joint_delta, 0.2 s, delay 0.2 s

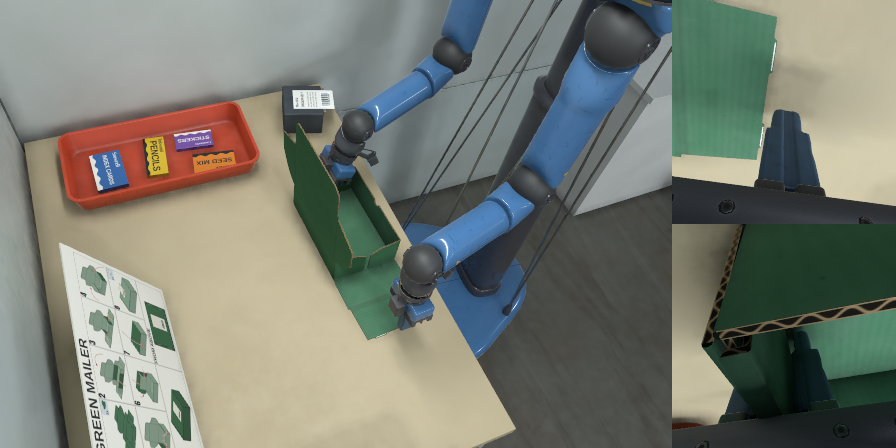R joints -23 -3 88 -6 -66 19, 458 -75 802, 34 4 -94, -11 99 0, 18. L joints 21 -1 95 -3 -94 -15, 403 353 839, -1 5 -100, -11 99 5, 0. Torso joints 777. Base. Camera 826 851 1996, -25 -55 -80, -95 31 8

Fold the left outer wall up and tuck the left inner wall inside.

R498500486495519506500 L498503469498531501500 B500500500
